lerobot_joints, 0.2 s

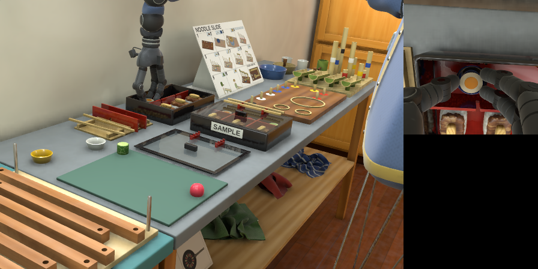R joints 105 36 -125 79 -66 16 -125, 899 -360 50, 0 0 -100, -20 -98 0, 30, tips 0 -28 177, 15 23 178, -15 25 178. Torso joints 658. Camera 196 1080 520, 30 -89 -35, -93 -35 8
{"j1.pos": 105.0, "j2.pos": 36.0, "j3.pos": -125.4, "j4.pos": 79.4, "j5.pos": -65.8, "j6.pos": 16.2, "j7.pos": -125.2, "grip.pos": 19, "thumb_x.pos": 0.0, "thumb_y.pos": -28.1, "thumb_z.pos": 176.9, "index_x.pos": 15.2, "index_y.pos": 23.0, "index_z.pos": 178.1, "middle_x.pos": -15.2, "middle_y.pos": 24.8, "middle_z.pos": 178.5, "t1.pos": 658.4}

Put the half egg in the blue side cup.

{"j1.pos": 105.1, "j2.pos": 36.1, "j3.pos": -125.3, "j4.pos": 79.6, "j5.pos": -65.8, "j6.pos": 16.1, "j7.pos": -125.1, "grip.pos": 24, "thumb_x.pos": 0.0, "thumb_y.pos": -32.6, "thumb_z.pos": 176.9, "index_x.pos": 15.2, "index_y.pos": 28.1, "index_z.pos": 178.1, "middle_x.pos": -15.2, "middle_y.pos": 29.8, "middle_z.pos": 178.5, "t1.pos": 658.4}
